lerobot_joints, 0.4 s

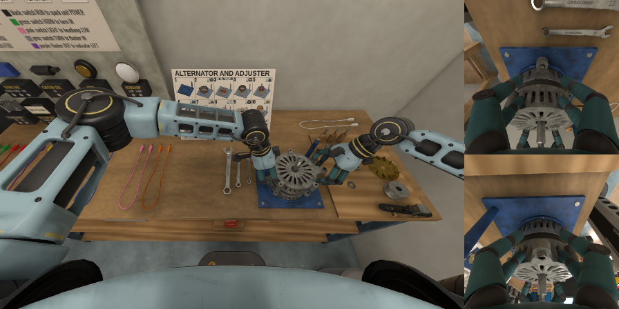R joints 77 85 -91 114 -76 67 25, 398 -297 97, 1 39 -92, -100 2 0, 54, tips 19 -35 131, 19 35 131, -19 36 131, -19 -36 131. L joints 91 7 -103 92 -88 56 84, 401 -128 97, 0 -35 -94, 100 -1 0, 55, tips 19 35 132, 19 -36 131, -19 -36 131, -19 36 131. Torso joints 742. Base. Head 0 54. Camera 126 -3 580, 58 0 -81, 0 -100 0
{"right_j1.pos": 77.0, "right_j2.pos": 84.7, "right_j3.pos": -90.5, "right_j4.pos": 114.4, "right_j5.pos": -75.8, "right_j6.pos": 67.1, "right_j7.pos": 25.1, "right_grip.pos": 48, "right_thumb_x.pos": 18.5, "right_thumb_y.pos": -34.9, "right_thumb_z.pos": 131.2, "right_index_x.pos": 18.6, "right_index_y.pos": 34.8, "right_index_z.pos": 130.9, "right_middle_x.pos": -18.6, "right_middle_y.pos": 35.5, "right_middle_z.pos": 131.2, "right_ring_x.pos": -18.6, "right_ring_y.pos": -35.6, "right_ring_z.pos": 131.1, "left_j1.pos": 90.6, "left_j2.pos": 7.2, "left_j3.pos": -103.5, "left_j4.pos": 92.4, "left_j5.pos": -87.9, "left_j6.pos": 56.3, "left_j7.pos": 83.6, "left_grip.pos": 49, "left_thumb_x.pos": 18.7, "left_thumb_y.pos": 35.5, "left_thumb_z.pos": 131.5, "left_index_x.pos": 18.6, "left_index_y.pos": -35.6, "left_index_z.pos": 131.3, "left_middle_x.pos": -18.6, "left_middle_y.pos": -35.8, "left_middle_z.pos": 131.0, "left_ring_x.pos": -18.6, "left_ring_y.pos": 35.8, "left_ring_z.pos": 131.1, "t1.pos": 742.4, "forward.pos": 0.0, "left.pos": 0.0, "turn_left.pos": 0.0, "pan.pos": 0.1, "tilt.pos": 54.4}

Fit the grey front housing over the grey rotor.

{"right_j1.pos": 76.9, "right_j2.pos": 84.6, "right_j3.pos": -90.5, "right_j4.pos": 114.5, "right_j5.pos": -75.5, "right_j6.pos": 66.9, "right_j7.pos": 25.0, "right_grip.pos": 48, "right_thumb_x.pos": 18.5, "right_thumb_y.pos": -35.1, "right_thumb_z.pos": 131.3, "right_index_x.pos": 18.6, "right_index_y.pos": 35.1, "right_index_z.pos": 131.0, "right_middle_x.pos": -18.6, "right_middle_y.pos": 5.5, "right_middle_z.pos": 123.2, "right_ring_x.pos": -18.6, "right_ring_y.pos": -5.6, "right_ring_z.pos": 124.1, "left_j1.pos": 90.6, "left_j2.pos": 7.2, "left_j3.pos": -103.3, "left_j4.pos": 92.6, "left_j5.pos": -87.9, "left_j6.pos": 56.0, "left_j7.pos": 83.8, "left_grip.pos": 49, "left_thumb_x.pos": 18.7, "left_thumb_y.pos": 36.1, "left_thumb_z.pos": 131.4, "left_index_x.pos": 18.6, "left_index_y.pos": -35.5, "left_index_z.pos": 131.4, "left_middle_x.pos": -18.6, "left_middle_y.pos": -6.8, "left_middle_z.pos": 124.0, "left_ring_x.pos": -18.6, "left_ring_y.pos": 5.8, "left_ring_z.pos": 123.1, "t1.pos": 742.4, "forward.pos": 0.0, "left.pos": 0.1, "turn_left.pos": 0.0, "pan.pos": 0.0, "tilt.pos": 54.4}
